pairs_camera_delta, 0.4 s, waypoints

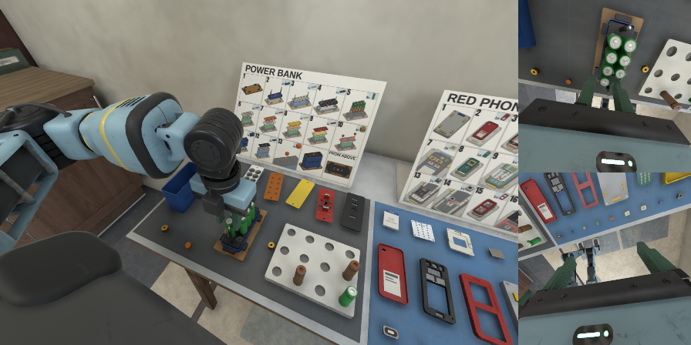R 389 184 148, 0 73 68, 88 32 -34, 110. L -65 103 449, -1 73 68, 91 29 -30, 31. Base. Head 28 43. Camera 464, 0 -73 -68

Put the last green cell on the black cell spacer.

R: position x=+0 y=+0 z=+0 | L: position x=+0 y=-2 z=-2 rotation rx=-0.1 ry=-0.4 rz=-0.1 grip=-6 | base forward=+0 left=+0 turn_left=+0.0 | head pan=-0.7 tilt=-0.1
